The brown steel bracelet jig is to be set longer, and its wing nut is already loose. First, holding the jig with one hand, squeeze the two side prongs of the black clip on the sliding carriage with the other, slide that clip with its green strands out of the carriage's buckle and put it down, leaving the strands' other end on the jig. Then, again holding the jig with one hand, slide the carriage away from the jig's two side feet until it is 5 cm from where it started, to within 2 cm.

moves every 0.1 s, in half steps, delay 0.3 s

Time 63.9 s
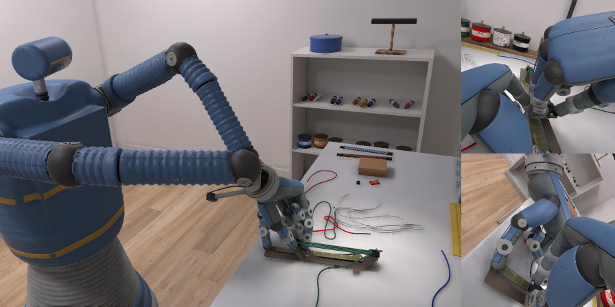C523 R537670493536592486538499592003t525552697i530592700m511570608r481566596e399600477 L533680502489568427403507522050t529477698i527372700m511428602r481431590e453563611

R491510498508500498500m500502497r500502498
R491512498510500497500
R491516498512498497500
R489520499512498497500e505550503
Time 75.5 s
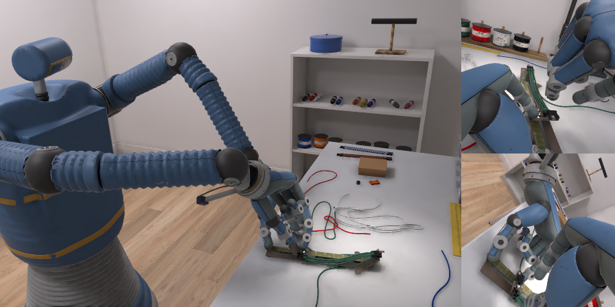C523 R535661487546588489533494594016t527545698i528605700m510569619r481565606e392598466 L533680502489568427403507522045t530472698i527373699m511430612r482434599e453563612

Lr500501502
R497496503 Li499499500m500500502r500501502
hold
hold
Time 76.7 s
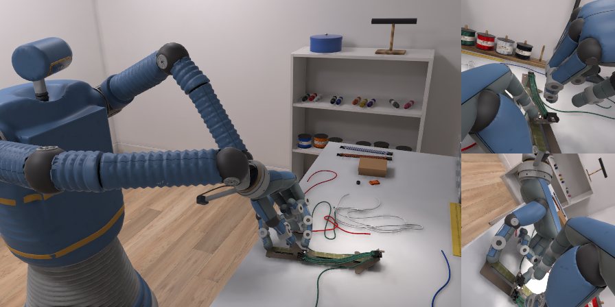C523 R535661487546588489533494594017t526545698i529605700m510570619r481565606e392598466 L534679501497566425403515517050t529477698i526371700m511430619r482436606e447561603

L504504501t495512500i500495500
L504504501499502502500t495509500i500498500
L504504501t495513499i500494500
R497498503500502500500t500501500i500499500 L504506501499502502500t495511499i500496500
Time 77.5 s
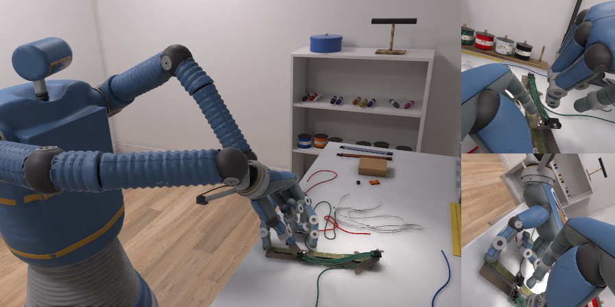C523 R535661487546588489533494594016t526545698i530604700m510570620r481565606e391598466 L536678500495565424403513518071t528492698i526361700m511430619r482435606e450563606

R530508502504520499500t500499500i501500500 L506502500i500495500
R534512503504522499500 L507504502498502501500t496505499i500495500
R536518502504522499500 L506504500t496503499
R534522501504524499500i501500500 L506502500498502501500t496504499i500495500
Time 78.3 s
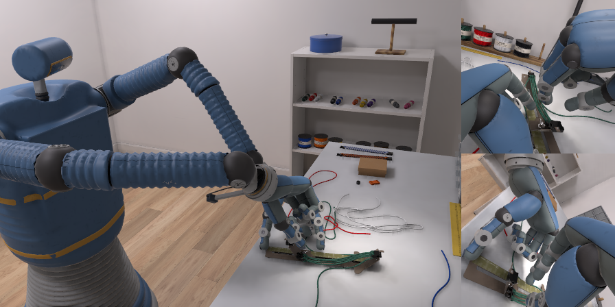C523 R544665487543589484551491586012t527548698i532602700m508570620r481565607e395599471 L539679500491564424402510520094t526509697i526348700m511430619r482435606e454566610

R507530502503522497500 L505506496502504508500
R503526503503522497500 L508508498503504510500i500497500
R501522502504520499500 L508506500502504508500
R499516502502516499500i501500500 L508506500502502508500t497497501
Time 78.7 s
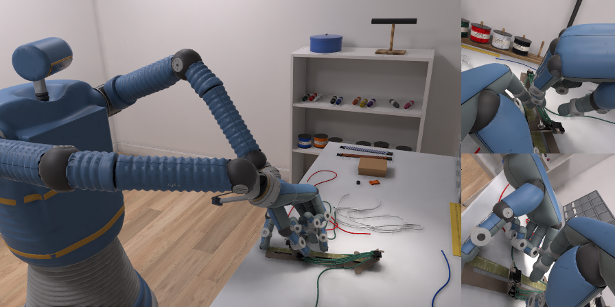C523 R547671486541589481562489578012t527548698i533602700m508570620r481565607e396600472 L540680499487564424403506522100t525513697i526342700m511430619r482435606e458569615

R497510503 Lt498496501
hold
Lt499494502
Lt499493502
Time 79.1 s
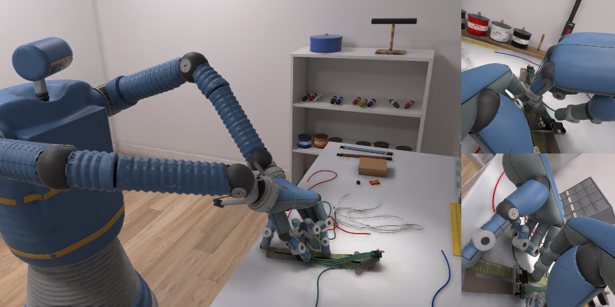C523 R548675486539589478569488571012t527548698i533602700m508570620r481565607e396599472 L541681498483564425403501524102t525514697i527341700m511430619r482435606e463573621

R496496501 Lt499492502
Ri499501500 Lt499491502
Li498500500
Lt498492501
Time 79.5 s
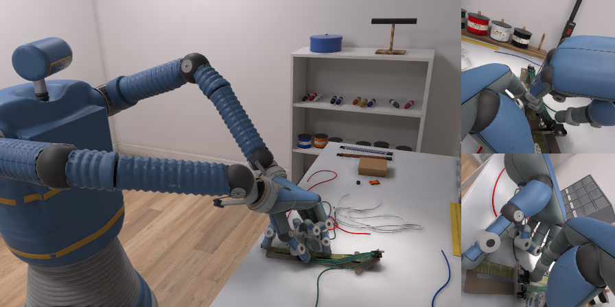C523 R548675487539589478569488571012t527548698i534602700m508570620r481565607e396599472 L541680498482564425403501524101t526513697i527341700m511430619r482435606e463574622

Li498500500
R496494501 Lt497494501
hold
Lt497497501
Lt498498500i500501500
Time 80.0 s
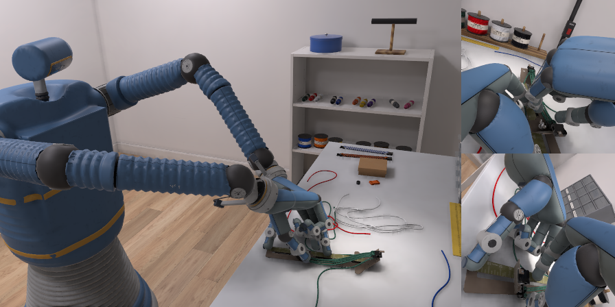C523 R548675486539589478569488571013t527548698i533602700m508570620r481565607e396599472 L541680498482564425403501524096t527507699i526341700m511430619r482435606e463574622

R496496501 Lt499496500i500504501m500500497r500500497
Lt499493501i500507502m500501495r500500495
Lt499495501m500501495r500500495
R496498499499498498500t500495500i500505500m499500500 Lt499499500i500502500m500500495r500500495
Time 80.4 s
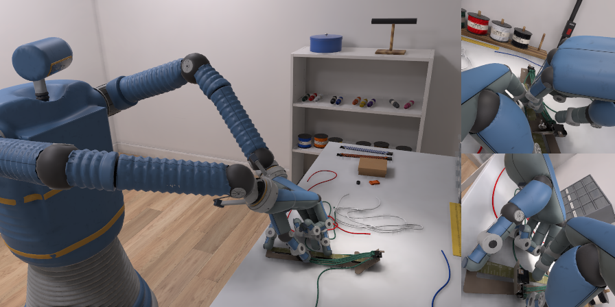C523 R548675486539589478569488571013t527548698i533602700m508570620r481565607e396599472 L542680498483564425403501524095t528507699i527341700m511430618r482435606e463574622

R496500495499494498500 Lt498501500m500500495r500500495
R495506491499490498500 Lt498500500m500500495r500499495
R496512487499486498500 Lt498501500m500499496
R495518489499486498500 Li499499500m500499499r500498500
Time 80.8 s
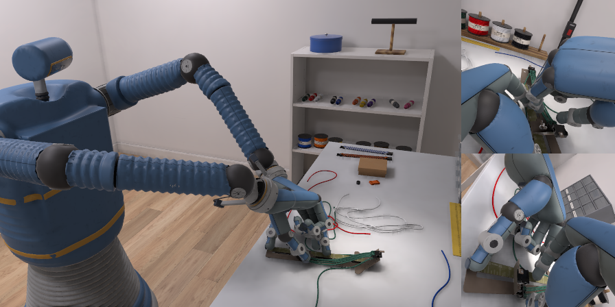C523 R548675486539589478569488572018t526544698i533606700m507570620r481565607e395599472 L542680499483564425403502523091t529505699i527344701m511431611r482435598e463573621

R494520493499486498500 Lt498502499i499498500m500499502r500499502
R493516498499488498500 Lm500500504r500500504
R494512500499488498500i501500500m499500500 Lt498503499m500500504r500501504
R494506500 Lt498501500
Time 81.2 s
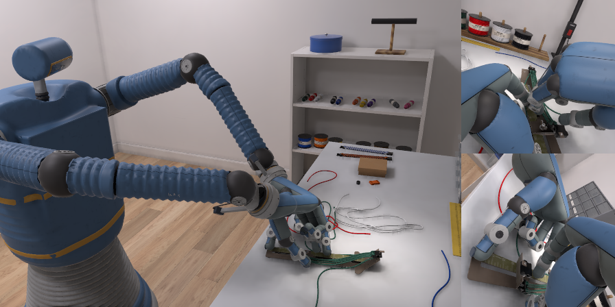C523 R548677484541589480564487576020t526543698i533607700m507570620r481565607e396603471 L542680499483564425403502523092t529505699i527344701m511430608r482434596e463573621

Lt498500500i500501500m500499500r500500499
Ri499500500 Lt498499500i500502500m500500498
Ri498500500 Lt498498500i500504501m500500496r500499496
Rt500504500i499497500m499500500 Lt498499500i499502501m500500496r500499496
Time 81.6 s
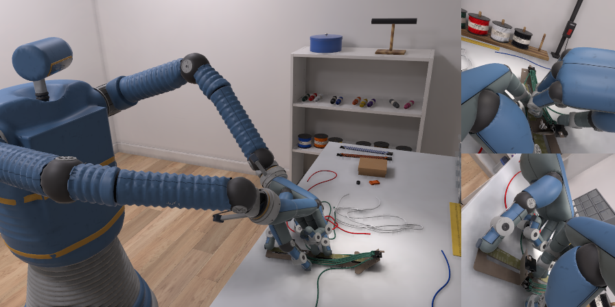C523 R548679484544588483559486580020t526543698i534607700m506570620r481565607e396608472 L542680498483564425403501523093t529506699i527342700m511430612r482434600e463574621

Ri500497500 Lt498501500i499501500r500499498
Rt500504500i501497500 Li499499500m500500501r500500501
Rt500504500i501496500m498500500 Lt498500500i500499500
R494504502i501496500 Lt498497500i499501500m500500499r500500499
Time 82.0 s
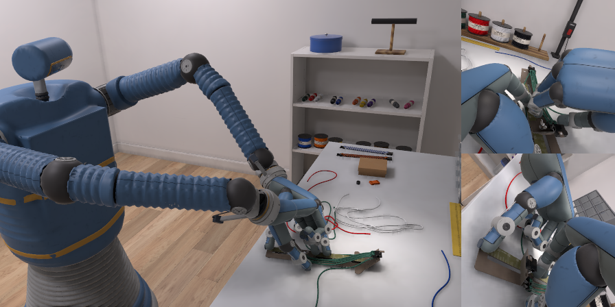C523 R548679484544588483558486580018t526545698i533606700m506570620r481565607e396608472 L542681498483564425403501523092t529505699i527344701m511430608r482433596e463574621

Rt500503500i501495499 Lm500499496r500499496
Rt500503500i502495499m498500500 Lt498497500i499503500m500500495r500499496
R492506502497498503500t500503500 Li499500500m500499496r500499496
Rt500503500 Lt498499500i499497499
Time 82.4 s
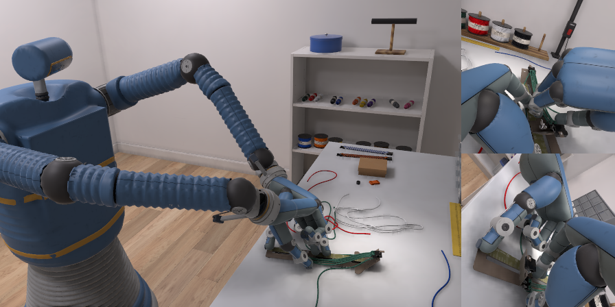C523 R548679484544588484559486580012t526549698i535605701m504570619r481565607e396608472 L542680499483564425403501523091t529505699i527346701m511429608r482433596e463574621

Rt500503500 Lt498501500i499495498r500500499
Rt500503500 Lt498502500i499494499m500501502r500501502
Rt500503500 Lt498502500i499493498m500501504r500501504
Rt499503500i499502500 Li499495499m500501505r500501505
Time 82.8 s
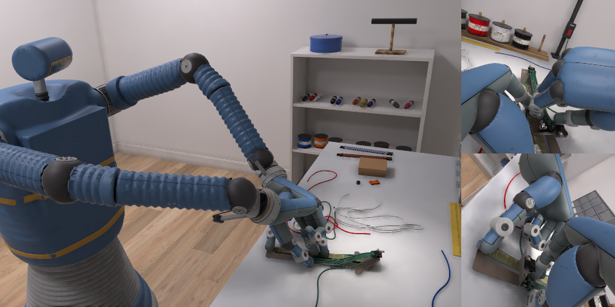C523 R548679484544588484558486580007t527553698i537603700m503570619r481565607e397608472 L542680498483564425403502523089t529504699i527350702m511428603r481432591e463574621

Rt499503500 Lt498501500m500500503r500501503
Rt500503500 Li499499500
Rt500503500i499502500 Lt498502499m500500502r500500501
Rt500503500 Lt498501499i500501500
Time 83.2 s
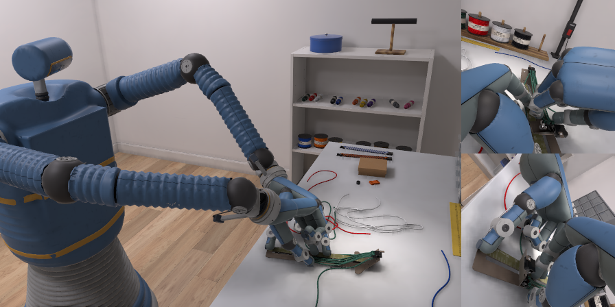C523 R548679484544588484558486580004t526556698i536604700m503570619r481565607e397608472 L542680498483564425403501523091t529504699i527344701m511430608r482433596e463574621

Rt500499500 Lt498497500i500504501m500500499r500500499
Rt501502499i500497499m499500499r500500498 Lm500500495r500499496
Rt501508497i501492498m500500495r500500495 Lt498498501
Rt502514495i502486496m500499495 Lt498499500i499499499m500499496r500499497
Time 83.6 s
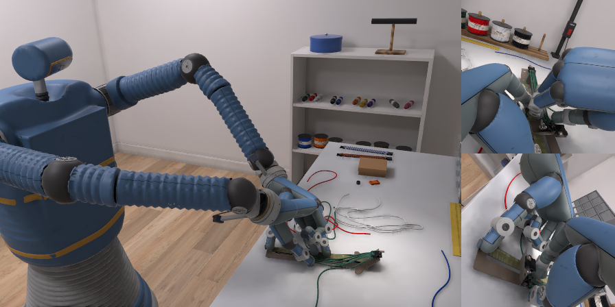C523 R548679484544588484558486580002t526559698i536605700m503570619r481565607e397608472 L542680498483564425403501523090t529504699i527347702m511429609r482434597e463574621

Ri500487497m501499495r500500495 Lt498500500
Rt502507498i498491498m503499495r500500495 Lt498498500i499501500r500499499
Ri497495499m503500495r500501495 Lm500500499r500499498
Rt503505499i497495499m503500495r500501496 Li499497499m500500498
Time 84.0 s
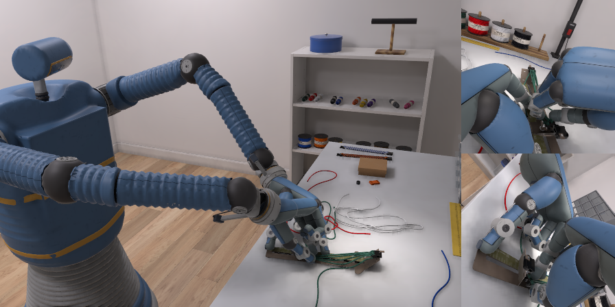C523 R548679484544588483558486580000t525568694i538596697m504569614r481565601e397608473 L542680498483564425403501523089t529504699i528350702m511429604r481432592e463574621

Rt504506499m503500495r500501496
Rt504507498i498495498m502500495r500501496
Ri498494498m502501496r500501496 Lt498499500i499496499
Rt504507498m501502497r500502497
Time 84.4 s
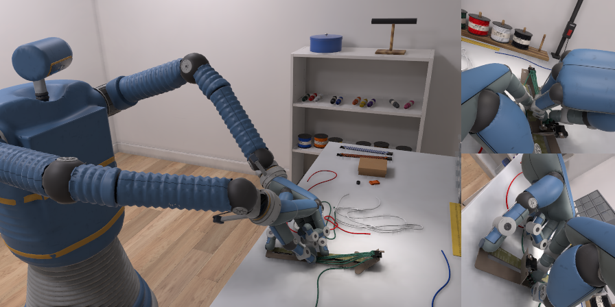C523 R548679484543589483558487580000t524568695i534594698m508568607r481566595e397608473 L542680498483564425403502523088t529504699i528351703m511428602r481431591e463573621

Rm501502498r500502498
Ri500495499m501502498 Li499496499m500500501
Rr500501499 Lr500500501
Ri500495499 Lt498500500
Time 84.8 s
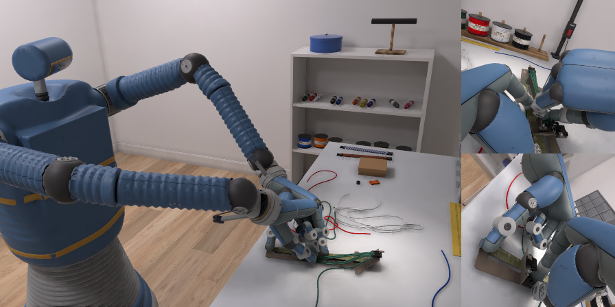C523 R548679484543589483558487580000t523570694i531593697m510570602r481568591e397608473 L542680498483564425403502523088t529504699i528350702m511428602r481431591e463573621

Lm500500501
Rt505507498
hold
hold
